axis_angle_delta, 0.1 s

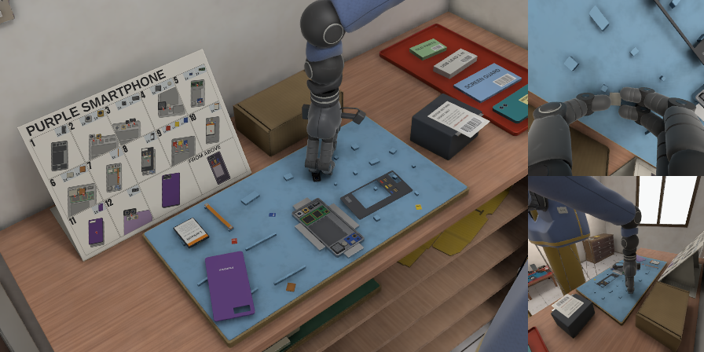R 742 -148 21, 1 0 -100, -48 87 -1, 12, tips 0 -19 158, 15 15 160, -15 15 160. Camera -46 645 1034, 58 -45 -68, -67 -74 -8

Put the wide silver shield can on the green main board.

position: 0.0 0.0 0.0; rotation: -0.08 -0.75 -0.66 0.1; gripper: 0.0; thumb: 0.0 0.3 -0.1; index: 0.0 -0.3 -0.2; middle: 0.0 -0.3 -0.1
